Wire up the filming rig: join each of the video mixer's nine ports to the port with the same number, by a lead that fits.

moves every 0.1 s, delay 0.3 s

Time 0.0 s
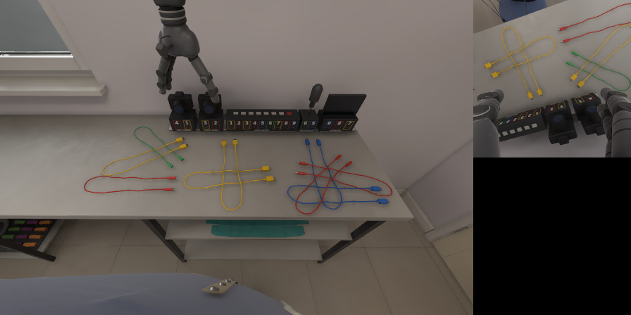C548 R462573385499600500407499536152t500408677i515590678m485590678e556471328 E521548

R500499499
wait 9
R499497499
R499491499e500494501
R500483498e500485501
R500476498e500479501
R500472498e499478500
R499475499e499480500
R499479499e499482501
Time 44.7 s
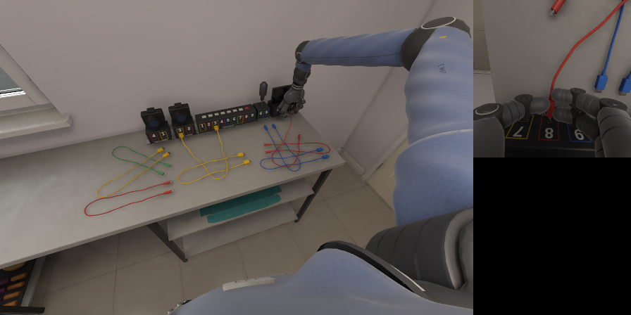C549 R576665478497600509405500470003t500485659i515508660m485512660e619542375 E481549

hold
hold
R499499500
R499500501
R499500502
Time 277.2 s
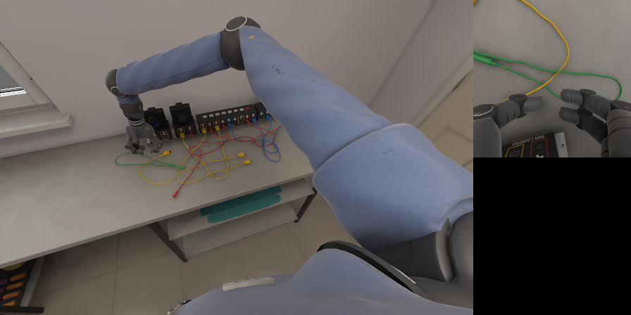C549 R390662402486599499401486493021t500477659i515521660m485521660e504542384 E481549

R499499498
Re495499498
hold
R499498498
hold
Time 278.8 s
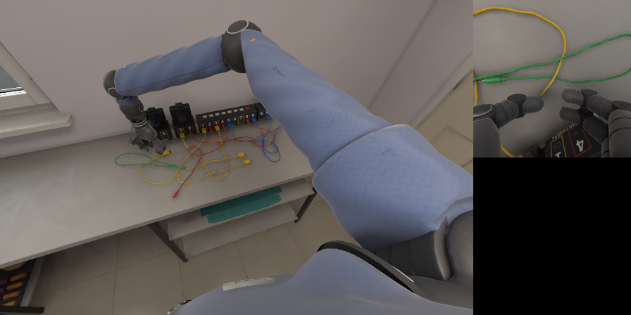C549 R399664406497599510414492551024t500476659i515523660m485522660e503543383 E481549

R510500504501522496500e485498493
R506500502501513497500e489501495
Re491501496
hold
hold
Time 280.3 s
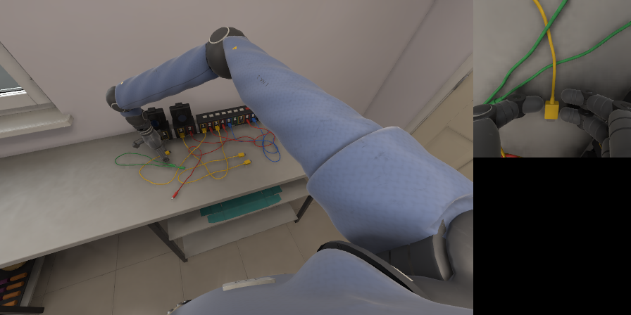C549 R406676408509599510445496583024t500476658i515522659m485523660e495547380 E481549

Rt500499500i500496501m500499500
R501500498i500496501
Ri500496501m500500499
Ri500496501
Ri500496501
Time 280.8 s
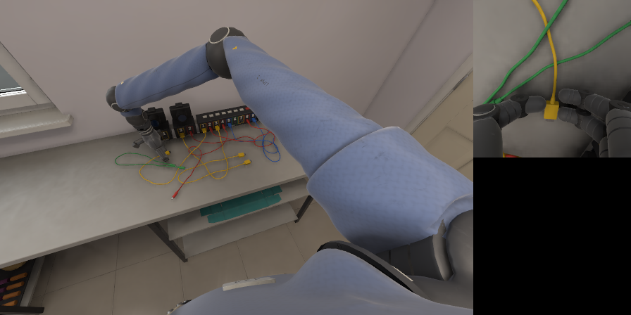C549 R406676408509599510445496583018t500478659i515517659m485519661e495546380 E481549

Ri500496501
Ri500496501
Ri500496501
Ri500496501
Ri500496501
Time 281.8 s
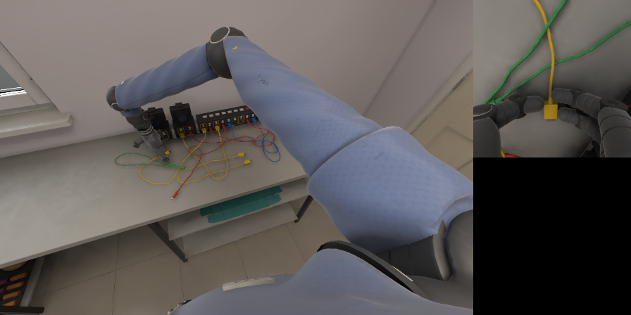C549 R406676409509599510445496583014t500477659i515507660m485519660e495546380 E481549

Rt500508497i500497498m500495498
Rt500511496i500496497m500493497
hold
R500497498
R500494498500499500500
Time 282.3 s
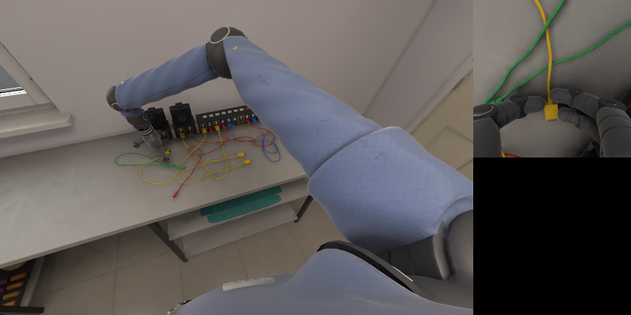C549 R406676408509599510445496583011t500479658i515506659m485519660e495546380 E481549

R502487498500495500500t500507497i500495498m500494498e501490500
R505481497501489500500t500506497i500496498e505480501
R507477495502477500500
R509478493503465501500t500507497i500495498
R511479495503459502500i500495497m500493497
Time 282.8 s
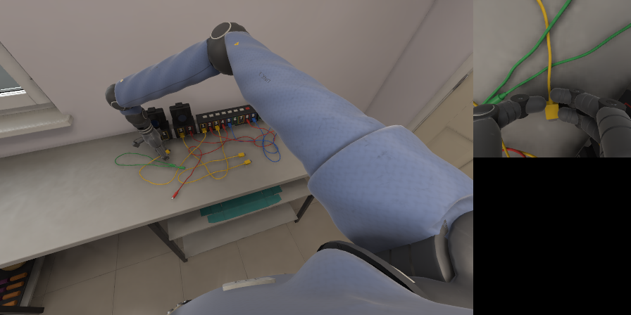C549 R407672408508599512438496579011t500480659i515506660m485520660e498541381 E481549

R511480497503457503500t500508496i500494497m500492497e533470507
R507483504502458503500t500509496e532475506
R504487511502458503500e529481505
R499496517501460504500e524491505
R496503521500464504500
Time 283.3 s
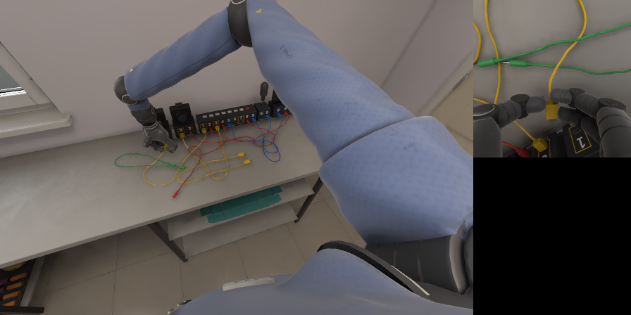C549 R411662407493598519402489518011t500480659i515506660m485519660e513525384 E481549

R493508524500478502500
R491510524500492501500
R492509517
R495506510t500508496
Rt500507496m500493497
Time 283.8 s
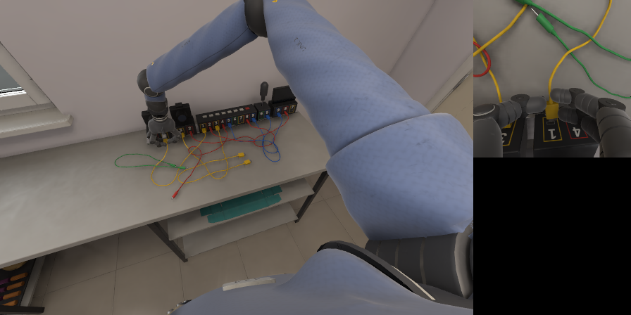C549 R409664419480597513406485468010t500480659i515506660m485520661e518524385 E481549

Rt500506497i500495498
hold
hold
hold
hold
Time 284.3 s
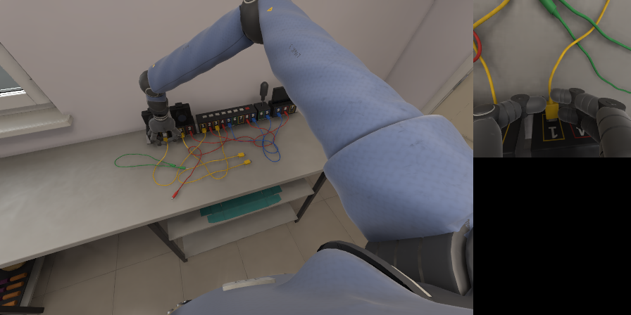C549 R408665421480597513406485469011t500480659i515506660m485520661e517527386 E481549

R499499499
R499499500
hold
R500499499
hold
hold
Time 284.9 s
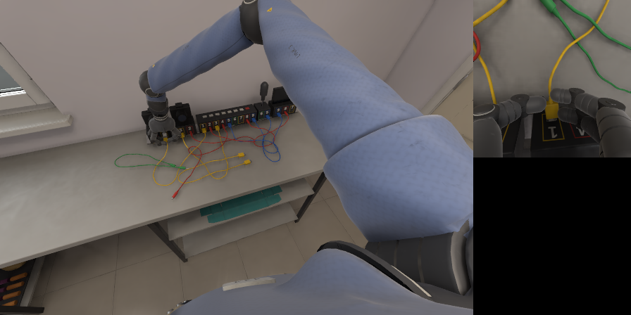C549 R408665422480597513406485469011t500480659i515506661m485519661e517527386 E481549

R497500499499507499500
R496500499497512498500e485507497
R496500499498509498500t500507497i500494497e486506497
hold
hold
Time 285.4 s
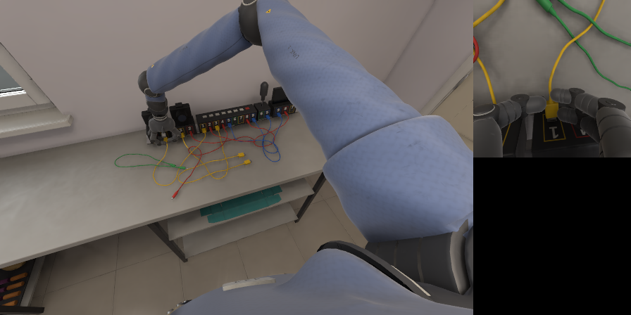C549 R407666422482598513404485477010t500480659i515506661m485518660e514528385 E481549

hold
hold
hold
R499499500500497503500
R499499501500495506500
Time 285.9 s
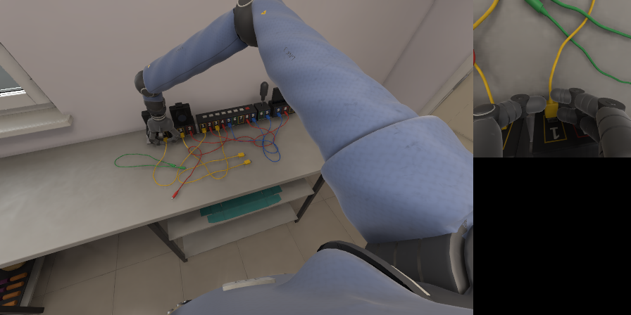C549 R407666422483598513403486480010t500480660i515506661m485518660e513528385 E481549

R500500502t500508496
R499501502500498502500t500507496
R497501501
R498500501
R499499501
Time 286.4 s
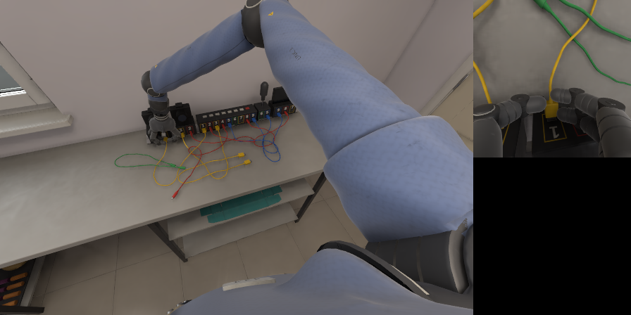C549 R406667423477597512405481475010t500480660i515506661m485518660e518529386 E481549

R499498502t500508496m500494498
Rt500509496i500493496m500493498
Rt500510495m500493497
Ri500492496
hold
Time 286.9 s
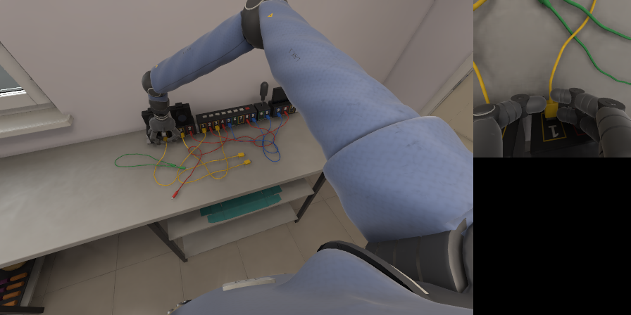C549 R406667424477597512405481475010t500480660i515506661m485518660e518530387 E481549

Rt500512494i500490495m500491496
R499499501t500518489i500485491m500485493
Rt500523485i500481488m500481490
Rt500524484i500481487
R500500502m500481490
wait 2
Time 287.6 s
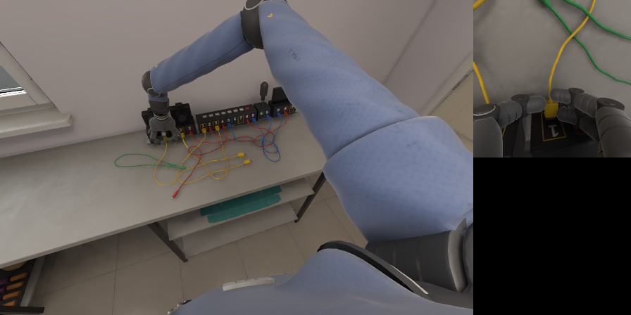C549 R406667424477597512405481475009t500480660i515505661m485517660e518530387 E481549

R499500505
R498500507
R497499509
R497499510
R497499510
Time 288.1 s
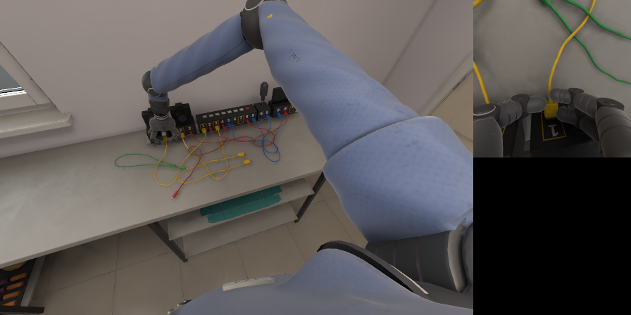C549 R406667425477597512405481475009t500480660i515505661m485517660e517530387 E481549

hold
R499499505500501500500
R500499503
R500500501
R501500500
hold
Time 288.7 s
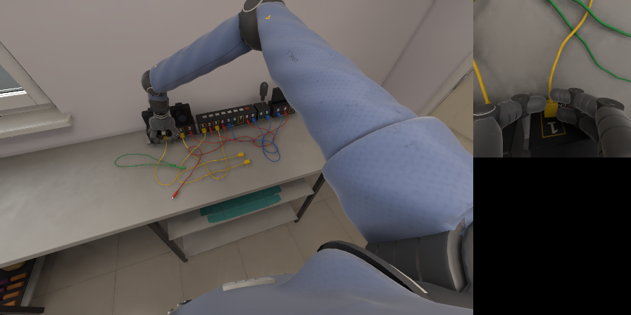C549 R405667426477597512405481475009t500480660i515506661m485517660e516531387 E481549

hold
Rt500522485i500484489m500483491
Rt500513492i500496494m500491495
Rt500502497i500510498m500500499
Rt500497499i500515499m500503500
Rt500497499i500515500m500503500
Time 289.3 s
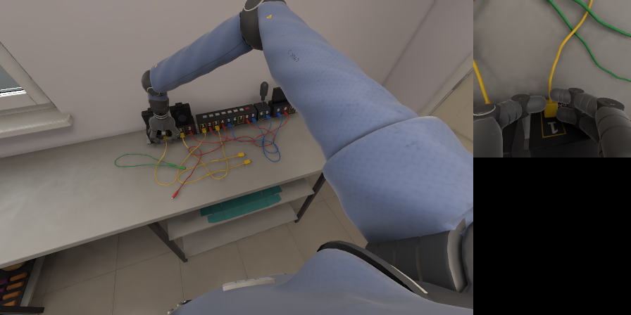C549 R405666426477597512405481475009t500480660i515506661m485517660e517530387 E481549

Rt500497499i500509501m500503500
Ri500503500
Rm500501500
Ri500499500
Rt500501501m500499500
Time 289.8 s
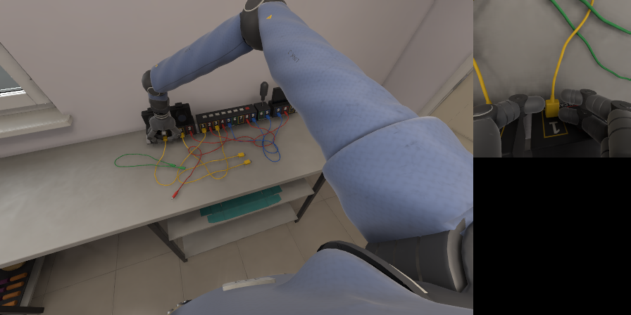C549 R406667426477597512405481475021t500478658i515521660m485521660e517531386 E481549

Rt500501501
hold
R500496498
R500491496e498496499
R502484490e502490499
R506477480e508483499
R508478475500492499500
R508485476499478499500
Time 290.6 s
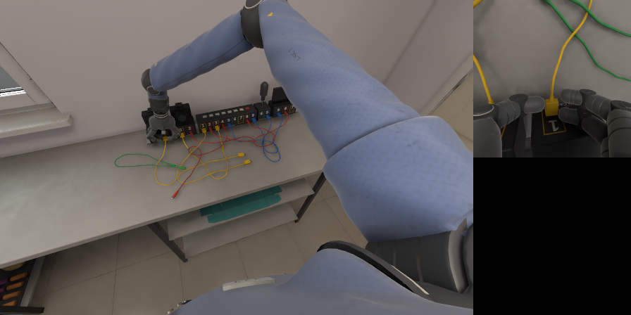C549 R406664424477597512405481475020t500478659i515521660m485521660e518528386 E481549

R507492482499466498500
R507495486499460498500e496484495
R506496488500457497500
R506497489500457497500
R507497489501457498500
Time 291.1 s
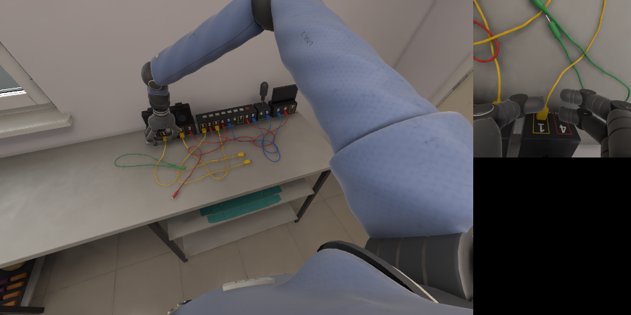C549 R410657413476597502424483437020t500478659i515521660m485520660e522517385 E481549

R508498489501457499500e479484489
R508498489501458499500e474484487
R507499488501458498500e479496492
R506499489502459499500e490507499
R507499489502459499500e495514503
